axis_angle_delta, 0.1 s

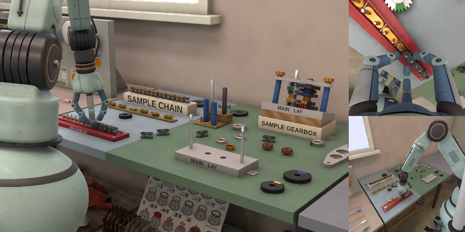R 344 242 44, 8 -1 -100, 36 -93 4, 34, tips 0 -26 147, 21 12 147, -21 12 147. Base. Camera -628 -909 480, 73 62 -28, 64 -77 -1

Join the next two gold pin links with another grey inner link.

position: 1.2 -1.8 1.6; rotation: -0.02 0.03 1.00 11.4; gripper: 3.4; thumb: 0.0 0.1 0.0; index: 0.0 0.0 0.0; middle: 0.0 0.0 0.0
base: 0.0 0.0 0.0
